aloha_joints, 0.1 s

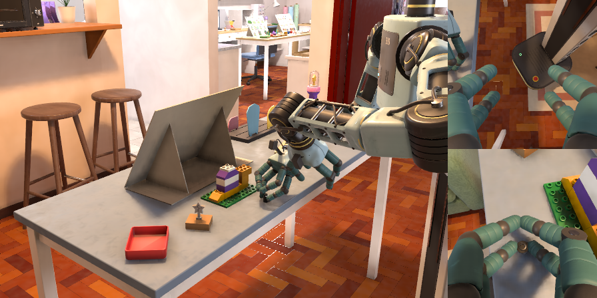R joints 5 25 -49 113 13 -49 97, 428 17 832, 51 55 -66, 74 -68 0, 0, tips 19 -8 127, 19 4 126, -19 13 130, -19 -13 129. L joints 23 75 -40 129 106 -76 11, 294 158 952, -32 -52 -79, -86 51 0, 58, tips 19 37 131, 19 -37 131, -19 -37 131, -19 37 131. Torso joints 735. Base. Camera 363 1147 1353, 15 -93 -33, -99 -15 -1
[0.407, 1.301, -0.702, 2.258, 1.846, -1.332, 0.198, 0.52, 0.019, 0.037, 0.131, 0.019, -0.037, 0.131, -0.019, -0.037, 0.131, -0.019, 0.037, 0.131, 0.089, 0.430, -0.853, 1.974, 0.234, -0.851, 1.698, 0.00, 0.019, -0.008, 0.127, 0.019, 0.004, 0.126, -0.019, 0.013, 0.130, -0.019, -0.013, 0.129, 0.735, 0.000, 0.000, 0.000]

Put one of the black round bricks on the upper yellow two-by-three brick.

[0.407, 1.302, -0.701, 2.258, 1.846, -1.332, 0.198, 0.52, 0.019, 0.037, 0.131, 0.019, -0.037, 0.131, -0.019, -0.037, 0.131, -0.019, 0.037, 0.131, 0.098, 0.431, -0.848, 2.010, 0.242, -0.891, 1.702, 0.12, 0.019, -0.016, 0.130, 0.019, 0.015, 0.130, -0.019, 0.012, 0.130, -0.019, -0.013, 0.130, 0.735, 0.000, 0.000, 0.000]
